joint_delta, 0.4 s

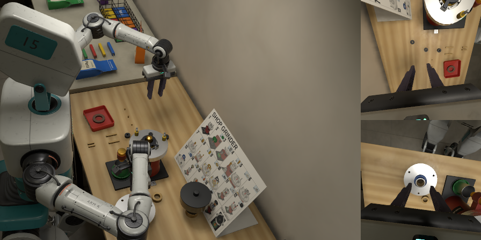R joints 89 42 -92 123 -92 88 -109, 360 -138 122, 0 0 -100, -17 98 0, 62. L joints 113 47 -109 88 -78 94 -36, 500 307 221, -3 9 -100, -96 -27 0, 40. Torso joints 311. Base. Camera 171 -1042 1434, 23 68 -70, 97 -21 12

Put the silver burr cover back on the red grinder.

R466503476499453475500500 L480471509427519483592500 B500500500
